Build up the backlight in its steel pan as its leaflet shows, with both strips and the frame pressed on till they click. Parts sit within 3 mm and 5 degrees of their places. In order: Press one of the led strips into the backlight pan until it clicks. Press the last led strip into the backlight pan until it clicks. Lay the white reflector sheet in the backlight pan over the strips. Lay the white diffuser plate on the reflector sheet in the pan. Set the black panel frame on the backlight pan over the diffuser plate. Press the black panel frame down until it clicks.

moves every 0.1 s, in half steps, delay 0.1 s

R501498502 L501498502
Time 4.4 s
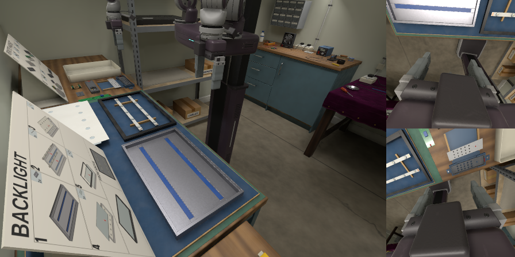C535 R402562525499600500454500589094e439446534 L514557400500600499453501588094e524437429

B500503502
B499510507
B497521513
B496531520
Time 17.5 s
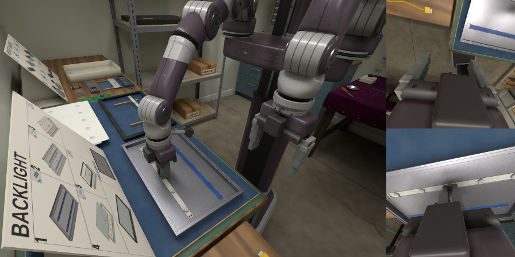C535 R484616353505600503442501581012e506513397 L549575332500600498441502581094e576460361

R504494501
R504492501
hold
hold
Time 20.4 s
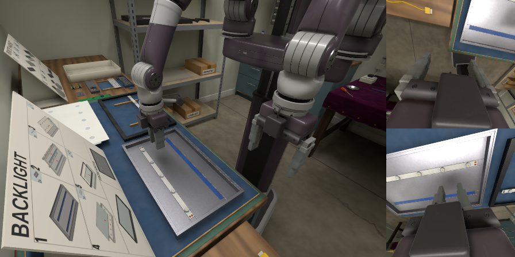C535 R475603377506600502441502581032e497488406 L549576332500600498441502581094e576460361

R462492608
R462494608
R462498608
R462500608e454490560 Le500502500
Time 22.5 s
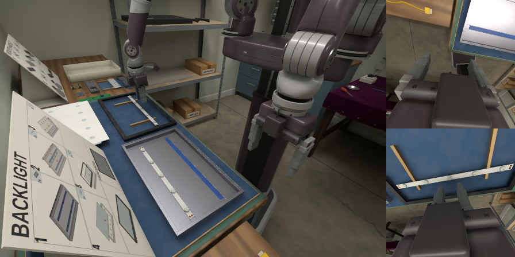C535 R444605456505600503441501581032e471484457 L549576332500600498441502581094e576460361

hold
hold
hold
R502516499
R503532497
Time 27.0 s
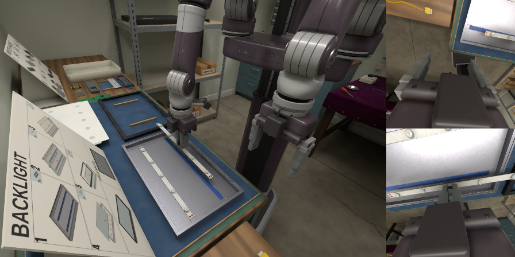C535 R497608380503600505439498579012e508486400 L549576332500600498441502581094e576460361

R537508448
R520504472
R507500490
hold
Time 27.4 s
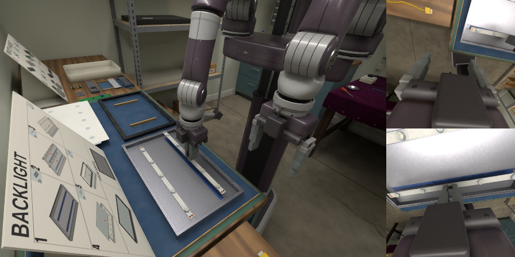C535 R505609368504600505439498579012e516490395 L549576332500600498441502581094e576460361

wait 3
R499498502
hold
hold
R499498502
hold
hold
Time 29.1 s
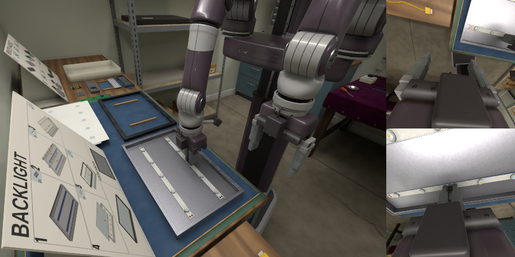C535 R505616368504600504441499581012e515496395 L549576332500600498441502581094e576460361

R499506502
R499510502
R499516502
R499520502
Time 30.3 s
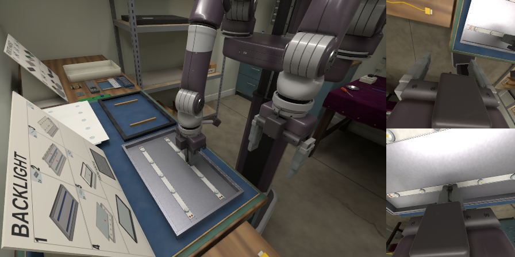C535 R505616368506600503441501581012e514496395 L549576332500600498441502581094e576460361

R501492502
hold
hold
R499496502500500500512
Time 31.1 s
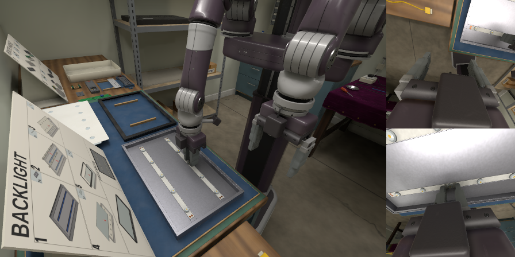C535 R505616368506600503441501581024e514496395 L549576332500600498441502581094e576460361

hold
R498470501
R491444502498504501500
R460442503492514508500
R428458507488524513500
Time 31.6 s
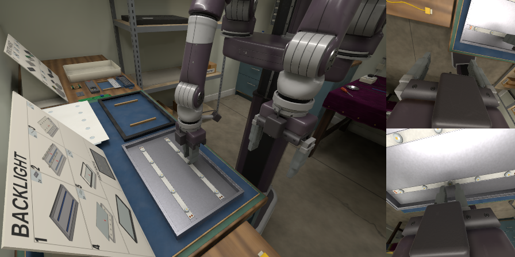C535 R504610368505600502442501581024e514491396 L549576332500600498441502581094e576460361

R408472510486530515500
R403484512484532514500
R403490514482532514500
R406492517480532513500
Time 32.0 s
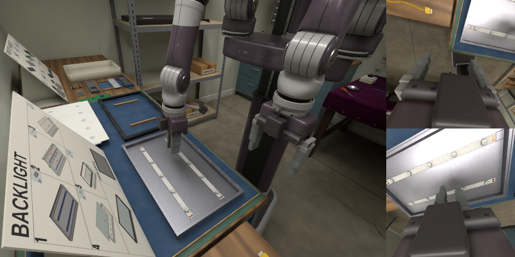C535 R487604369496600492459505591024e506485402 L549576332500600498441502581094e576460361

R407492522479532515500
R405492527479532515500
R406494532480532513500
R406494538479532515500
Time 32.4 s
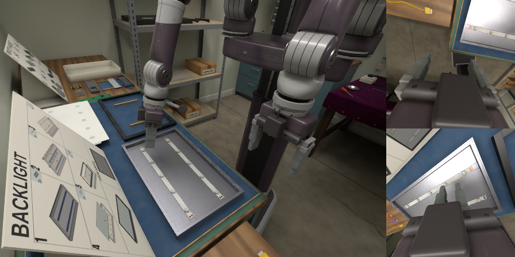C535 R467603373483597480480516597024e497485409 L549576332500600498441502581094e576460361

R407494545481532515500
R407494551481532515500
R410496554479532515500
R415498557479532515500
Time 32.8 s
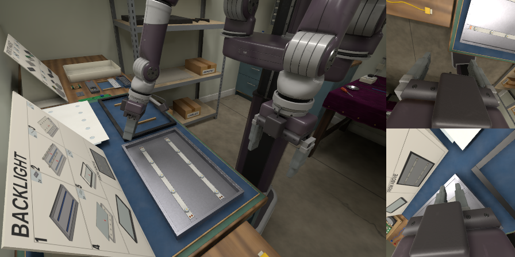C535 R450602380471592474498527596024e489486417 L549576332500600498441502581094e576460361

R421498559479532515500
R426498558477532514500e458520540 Le500502500
R432498558473530513500
R436500559472528511500
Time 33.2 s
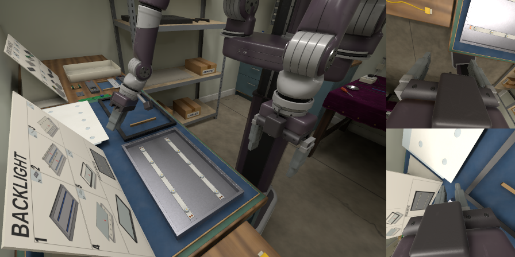C535 R431602393454583468518544588024e481490426 L549576332500600498441502581094e576460361

R442500559470526510500
R448498558470524510500
R457496558468522510500
R463498558467522507500
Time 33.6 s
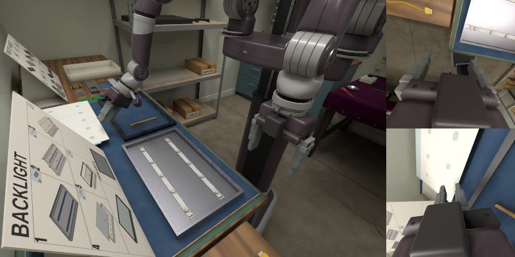C535 R418602405442572462529562572024e475495437 L549576332500600498441502581094e576460361

R469500558465520505500
R476504558463518504500
R482510557463516504500
R484512556466514503500
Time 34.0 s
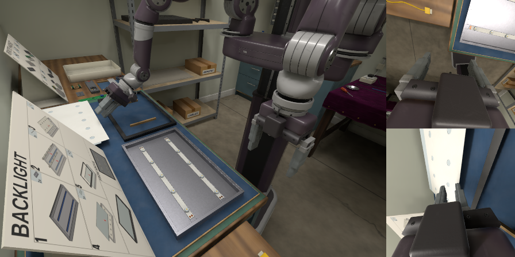C535 R411602418433559454536579550024e471502449 L549576332500600498441502581094e576460361

R491512547470510502500
R495510534477506502500
R499504518487504503500
hold
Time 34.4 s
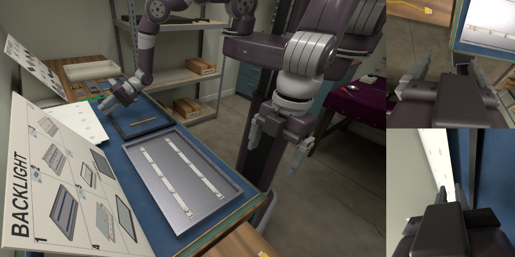C535 R408605428429548448538588529024e470512460 L549575332500600498441502581094e576460361

hold
hold
hold
hold
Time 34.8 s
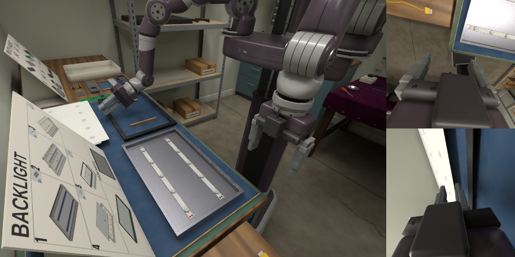C535 R408606428428546448538589527024e470513460 L549576332500600498441502581094e576460361

hold
R502496499
hold
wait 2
R490504493
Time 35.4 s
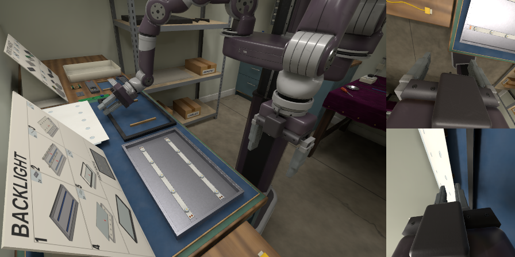C535 R408605428428546448538589527024e470513460 L549576332500600498441502581094e576460361

R476514483501500502500
R471518477
R471518477
R475516478
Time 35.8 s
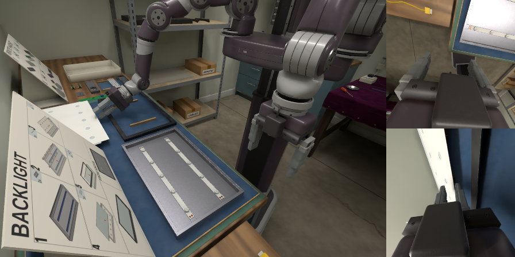C535 R402609424428546448537589527024e470517458 L549576332500600498441502581094e576460361

R476512481
R487490488496500507500
R497468495490500512500
R500454500487500517500
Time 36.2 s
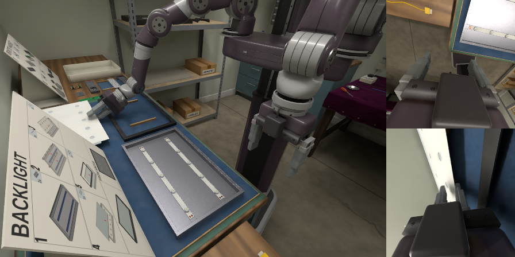C535 R398609421427543447534590525024e471522456 L549576332500600498441502581094e576460361

R501452498486500519500
R499456498486500519500
R499466498487500515500
R502480499493500510500
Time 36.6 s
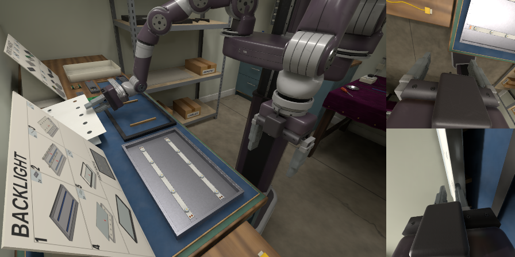C535 R397600421422528444523596517024e471521457 L549576332500600498441502581094e576460361

hold
hold
R502496501500500500476
hold
hold
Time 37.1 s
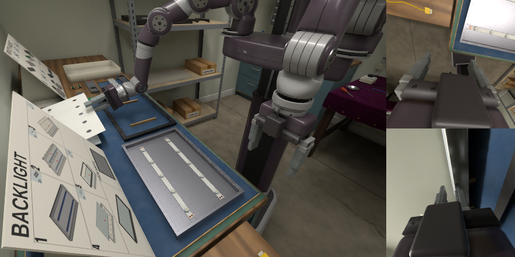C535 R397599421421525443520597515024e471521457 L549576332500600498441502581094e576460361

hold
hold
R502484499
R502472499
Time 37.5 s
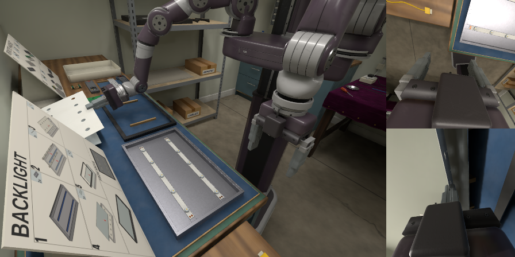C535 R397599421421525443520597515001e471521457 L549576332500600498441502581094e576460361

R502466501
R504470501
R502480501
hold
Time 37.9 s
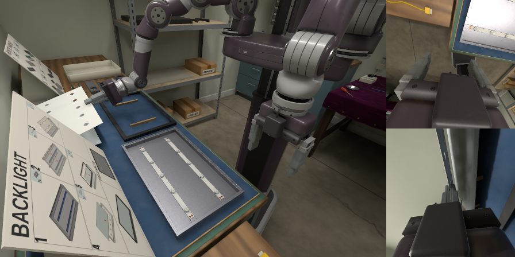C535 R397593421421525443520597515001e470515457 L549576332500600498441502581094e576460361

hold
hold
R526496518
R552496535
R574496554
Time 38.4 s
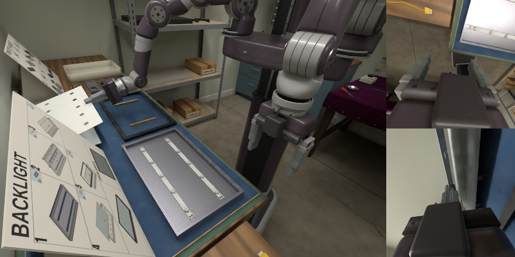C535 R397593421421525443520597515001e470514458 L549576332500600498441502581094e576460361

R587496562
R593496568
R597498562
R604498546
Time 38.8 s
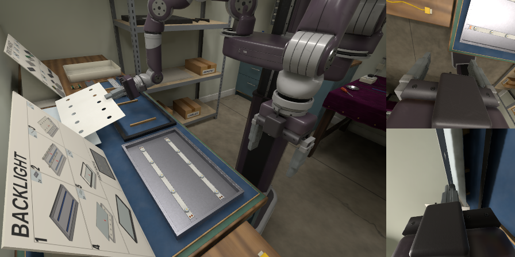C535 R416593434421525444520597515001e471510467 L549576332500600498441502581094e576460361

R609500524
R609502489e508516502 Le502500501
R605502459
R595504435
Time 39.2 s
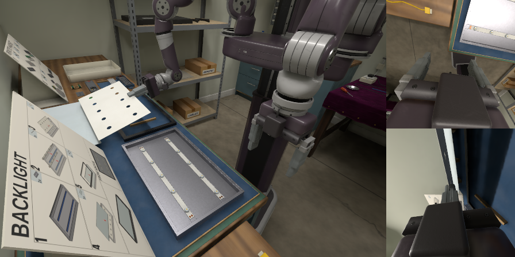C535 R437593440421525444520597516001e474510474 L549575332500600498441502581094e576460361

R588504423
R587506418498498499500
R587506418
R587504420
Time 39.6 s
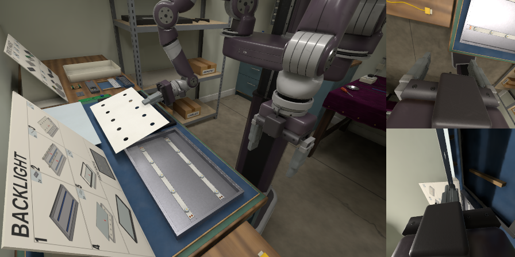C535 R454594427421526444520597515001e477516454 L549576332500600498441502581094e576461361

R587504420e608516337 Le502500501
R587504420499500502500e641506344 Le502502501
R585502420
R585502420
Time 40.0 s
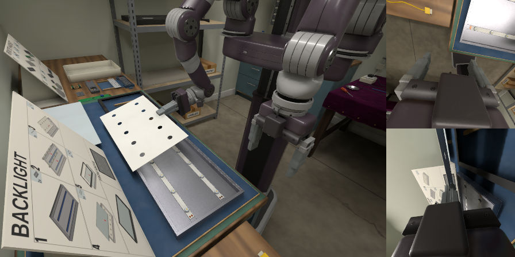C535 R473596408422525443520597515001e498519421 L549576332500600498441502581094e577461361

R583504419
R583504419
R583504419
R582504421
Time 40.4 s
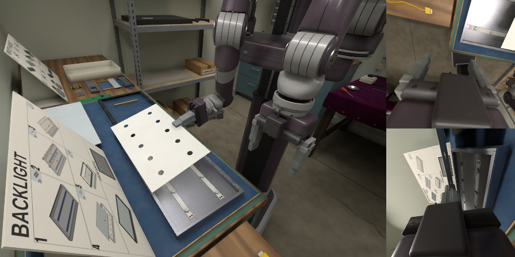C535 R491597391421525443520597514001e532518401 L549576332500600498441502581094e577461361

R579504425
R565504437
R548502453
R525500476
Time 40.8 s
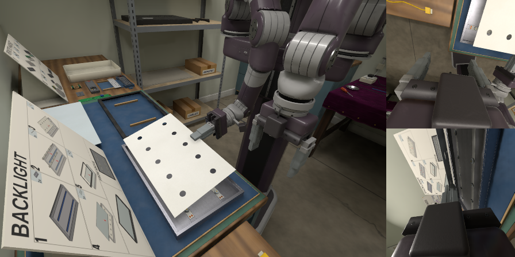C535 R506598376421525443520597514001e555516397 L549576332500600498441502581094e577461361

R508498492
hold
hold
hold
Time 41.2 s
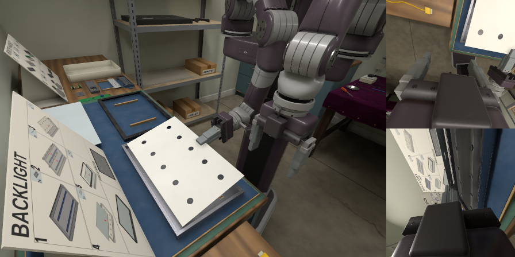C535 R510598371422525443521597514001e558515397 L549576332500600498441502581094e577461361

hold
R499500504
hold
hold
hold
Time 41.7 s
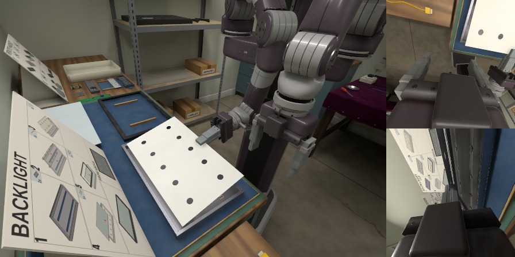C535 R510599372422525443521597514001e558516397 L549576332500600498441502581094e577461361

R501506504
R501512504499502502500
R499514504
R499512502
R499512504
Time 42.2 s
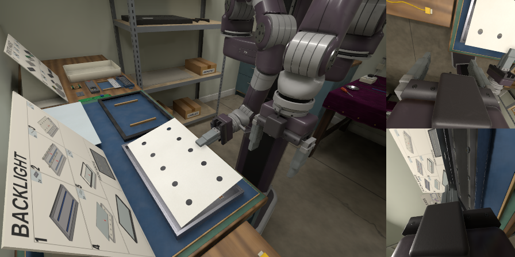C535 R510600372421525444520597514001e558518398 L549576332500600498441502581094e577461361

R499512502
R499512502
R501512502
hold
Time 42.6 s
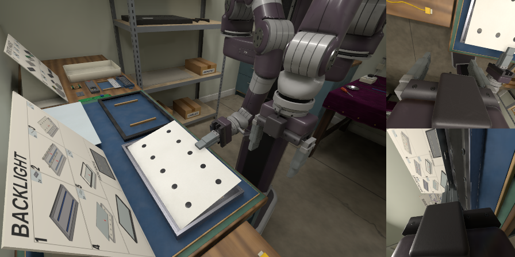C535 R510604372421525444520597514001e558521398 L549576332500600498441502581094e577461361

hold
hold
R500498500
hold
hold
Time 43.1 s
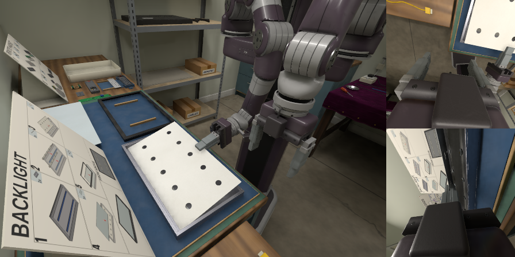C535 R510605372421525444520597514001e558522398 L549576332500600498441502581094e577461361

R501498502500500500526
hold
hold
hold
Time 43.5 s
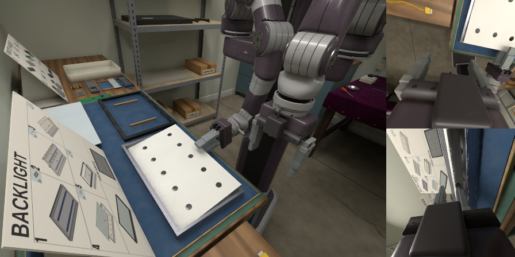C535 R510605372421525444520597514027e558522398 L549576332500600498441502581094e577461361

R499500502501500498500
R499502502505500491500
R499504502511500484500
R498504501517498478500
R497506503520498472500
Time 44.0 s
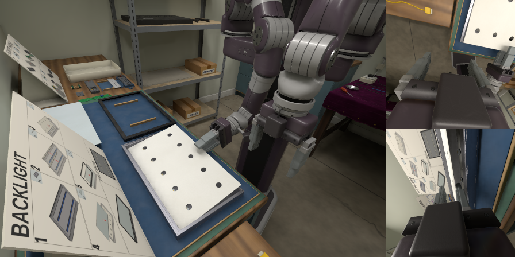C535 R510605372422529444524596517027e557519397 L549576332500600498441502581094e577461361

R499506504520500472500
R501504504517500478500
R508500508510500486500
R517500513
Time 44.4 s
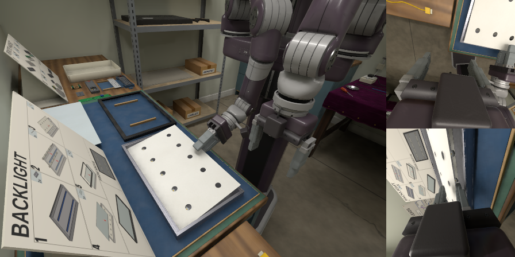C535 R510607372431552450542585530027e551508395 L549576332500600498441502581094e577461361

R522500519
R522498517
R514498510
R505498505
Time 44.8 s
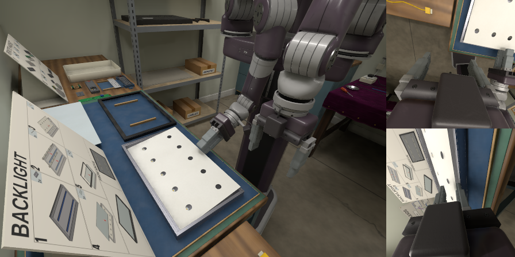C535 R514607375432555451544584532027e555507396 L549576332500600498441502581094e577461361

hold
hold
R486498492501500498500
R472500482501500496500
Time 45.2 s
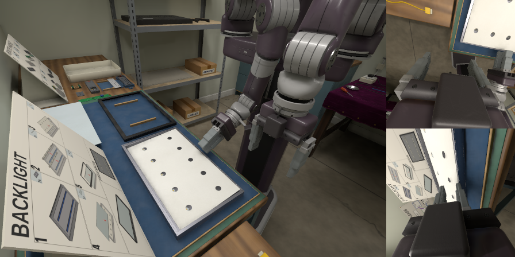C535 R514607375432555451544584532027e555507396 L549576332500600498441502581094e577461361

R474506482
R484512489
R491508495
R492506498
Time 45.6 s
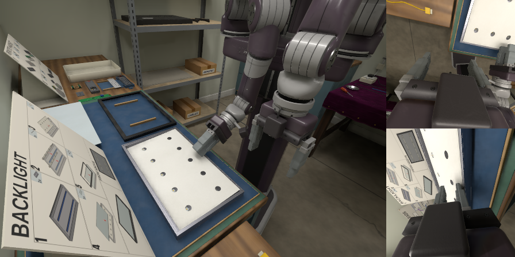C535 R510608371433556451546583532026e549507395 L549576332500600498441502581094e577461361

R491500495
R493498496
R496498499
hold
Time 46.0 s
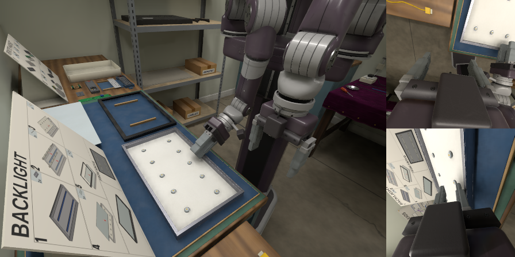C535 R508609370433556451546583532027e547508395 L549576332500600498441502581094e577461361

R499498502
hold
R501494502
R507472510
R506452522500500500497
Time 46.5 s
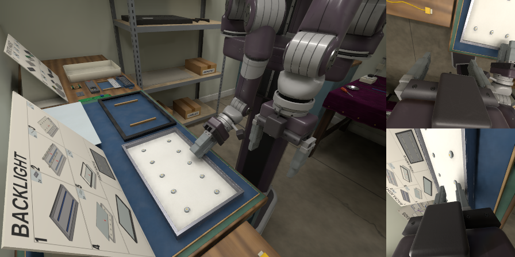C535 R508609370433556451546583532027e547507395 L549576332500600498441502581094e577461361

R471454538
R430468549499500502500
R404482554499500504500
R397488556497502503500
